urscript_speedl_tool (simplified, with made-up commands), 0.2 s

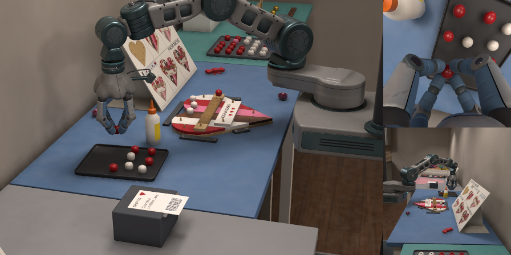R -211 697 1549, -1 100 0, -62 0 -79, 16, tips 0 -17 157, 18 0 157, 0 17 158, -17 0 158. Base. Camera 783, -1 41 91, 100 1 0

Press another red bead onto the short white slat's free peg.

speedl(in_tool([-0.101, -0.260, -0.101, 0.02, 0.00, 0.25]), a=5)
rq_move(253)
set_thumb([0.000, 0.000, 0.000])
set_index([0.000, 0.000, 0.000])
set_middle([0.000, 0.000, 0.000])
set_ring([0.000, 0.000, 0.000])
set_base([0.000, 0.000, 0.00])
